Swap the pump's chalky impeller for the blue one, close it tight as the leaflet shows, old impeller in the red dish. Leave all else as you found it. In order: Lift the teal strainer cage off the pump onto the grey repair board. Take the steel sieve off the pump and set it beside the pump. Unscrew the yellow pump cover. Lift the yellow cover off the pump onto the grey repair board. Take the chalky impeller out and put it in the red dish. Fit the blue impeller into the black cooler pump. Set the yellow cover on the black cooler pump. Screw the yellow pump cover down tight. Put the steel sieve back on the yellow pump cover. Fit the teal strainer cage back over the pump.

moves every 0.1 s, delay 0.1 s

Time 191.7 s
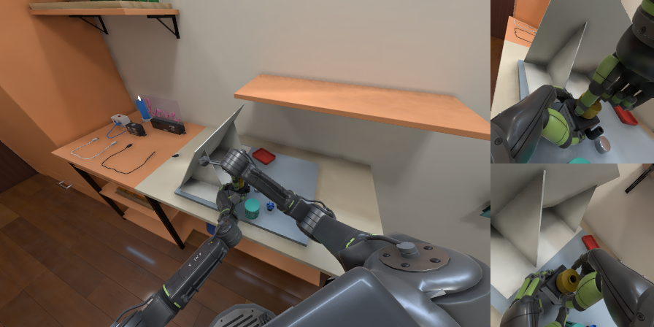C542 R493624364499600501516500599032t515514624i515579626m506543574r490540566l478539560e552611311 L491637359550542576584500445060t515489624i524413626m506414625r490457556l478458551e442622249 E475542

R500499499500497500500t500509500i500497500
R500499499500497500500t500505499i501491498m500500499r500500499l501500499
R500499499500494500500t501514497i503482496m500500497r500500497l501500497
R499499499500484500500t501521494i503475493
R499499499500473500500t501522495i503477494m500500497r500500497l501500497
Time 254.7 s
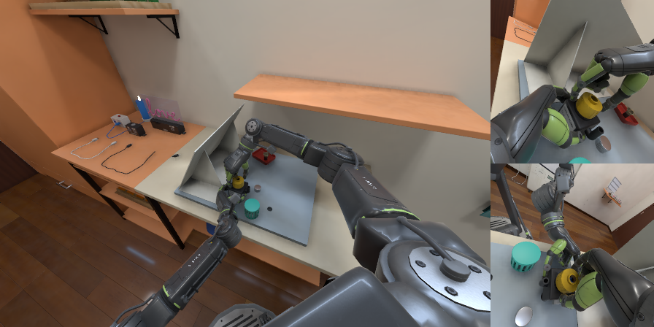C542 R492624364500600500427500432036t515511624i515582625m507543574r490540566l479539559e561574332 L491637359550542576583500445060t515490624i524414625m506415626r490457556l478458551e442622249 E475542

R501499498
R501499499501499500500
R500499499
hold
hold
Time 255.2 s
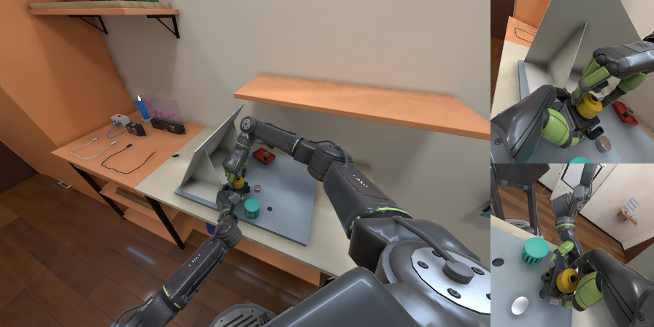C542 R492624364499600500440500420036t515511624i515582625m507543574r490540566l479539559e557574333 L491637359550542576584500445060t515490624i524414625m506415626r490457556l478458551e442622249 E475542

hold
Rt500512500i500488500
R499499498500501500500
R499499498500502500500t500511500i500489500
R499499499500503500500t500503499i501496499
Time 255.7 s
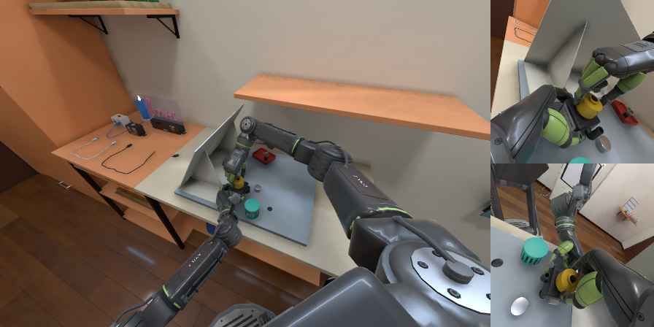C542 R492624363500600500439500421027t515517625i515574626m507543574r490540566l479539559e557574333 L491637359550542576583500445060t515490624i524414625m506415626r490457556l478458551e442622249 E475542

R499499499500503500500t501512497i502488497m500500498r500501498l500501498
R500499498500506500500t502520495i503479494m500500497r500500497l501500497
R500498499500516500500t502523495i502477494m500500497r500500497l501501497
R500498499500527499500t503524495m500500497r500500497l501501498
R501499499501541499500m500500497r500500497l501500498e540501490
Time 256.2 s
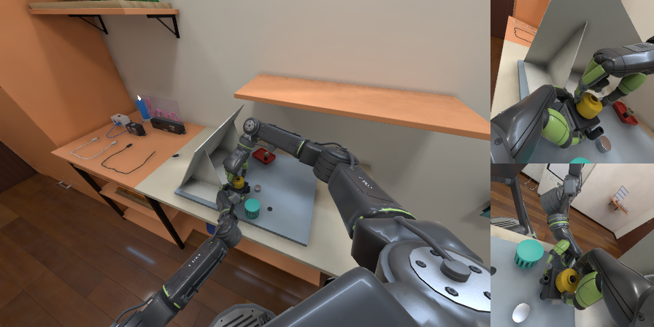C542 R492624364500600500425500434025t514518624i515573625m507543571r490540563l479540556e561575332 L491637359550542576583500445060t515490624i524414625m506415626r490457556l478458551e442622249 E475542

R501499499501550500500m500500497r500500497l500500498
R501498499500550501500m500500497r500500497l500500498
R501499499500545501500
R500499499500542500500m500500497r500501497l500501498
R500499498501541500500
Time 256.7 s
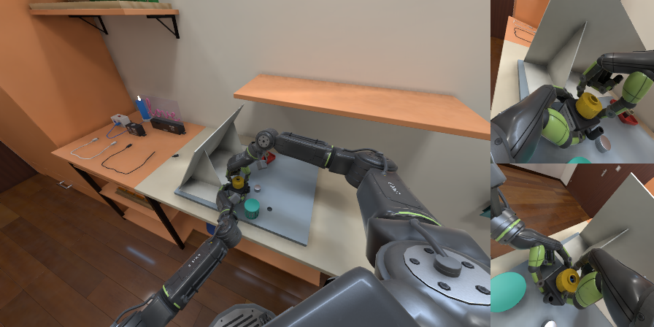C542 R493624364500600500401500513025t514519624i514573625m507543567r490540559l479540553e580575326 L491637359550542576583500445060t515490624i524414625m506415626r490457556l478458551e442622249 E475542

R500499498501541500500
R500499498500542500500i504477494m500501498r500501499l500501499
R500499498500544500500
R500499498501546499500
R500499497501550499500m500501499r500501499
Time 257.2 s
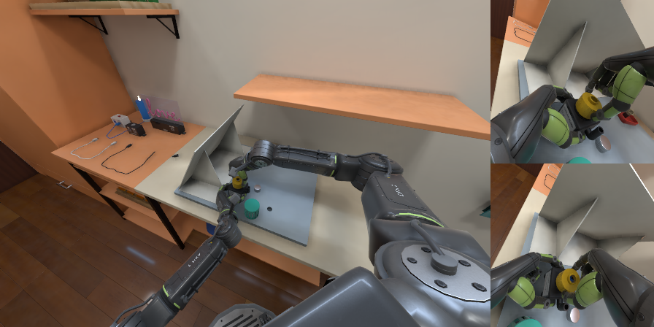C542 R493625364500600500440500580025t514519624i515573625m507544563r490542557l478542551e583576325 L491637359550542576583500445060t515490624i524414625m506415626r490457556l478458551e442622249 E475542

R499499498500553499500
R499499498500546499500
R499498498501535499500
R500498498501520499500
Rt505523495
